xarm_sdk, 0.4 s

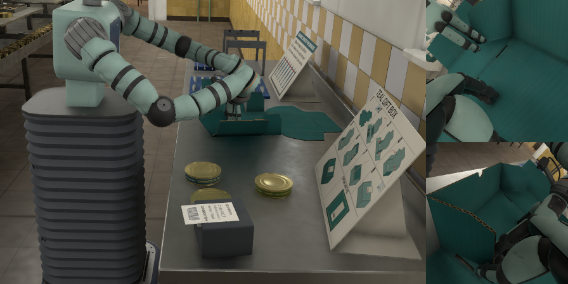R 480 -114 52, -9 -1 -100, -11 99 0, 2, tips 16 26 105, 22 40 105, 4 41 105. L 506 20 14, 1 -2 -100, -12 99 -2, 76, tips 13 5 104, 18 -83 106, 3 -84 105. Base. Camera 380 -1629 610, 3 92 -39, 100 -2 3
right.set_servo_cartesian([480.4, -114.5, 51.6, -179.9, -5.1, -173.7])
right.set_gripper_position(22)
right.move_thumb(16.2, 26.0, 105.2)
right.move_index(22.1, 40.2, 105.0)
right.move_middle(3.8, 41.0, 104.7)
left.set_servo_cartesian([506.4, 20.2, 13.8, -178.9, 0.5, -173.3])
left.set_gripper_position(803)
left.move_thumb(13.0, 5.0, 104.5)
left.move_index(17.7, -83.3, 105.7)
left.move_middle(3.3, -84.2, 105.2)
base.move(0.0, 0.0, 0.0)

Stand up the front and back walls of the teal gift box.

right.set_servo_cartesian([545.6, -107.8, 57.3, -179.8, 7.7, -173.7])
right.set_gripper_position(312)
right.move_thumb(13.5, 15.9, 104.4)
right.move_index(20.3, 58.6, 105.7)
right.move_middle(3.8, 57.8, 105.6)
left.set_servo_cartesian([505.3, 21.5, 4.6, -179.9, 0.0, -173.6])
left.set_gripper_position(767)
left.move_thumb(13.7, 2.5, 105.4)
left.move_index(17.7, -83.2, 105.7)
left.move_middle(5.4, -83.3, 106.8)
base.move(0.0, 0.2, 0.0)
